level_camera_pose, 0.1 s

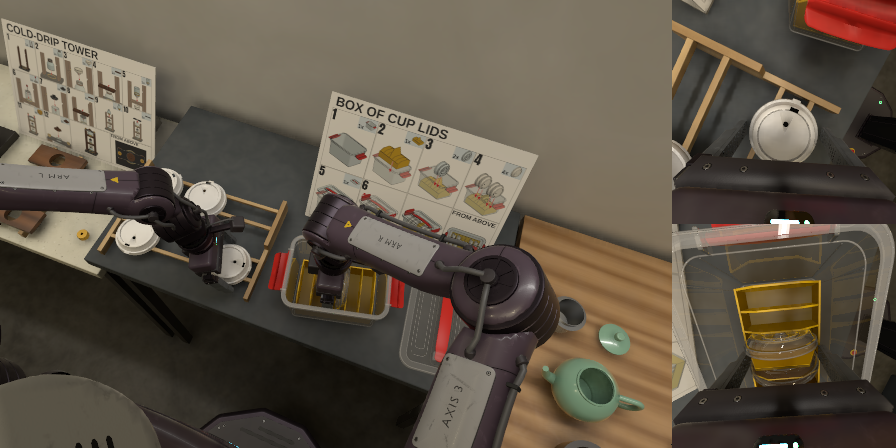R 38 882 337, 0 100 -1, -13 -1 -99, 96. L -180 913 392, 29 96 2, 5 0 -100, 105. Base. Camera 944, 5 88 48, 100 -6 0
R510721334500600499487499401096 L455728348529596502505500400105 B500500500

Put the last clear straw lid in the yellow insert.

R510720334500600500487500401098 L455728348529596502505500400101
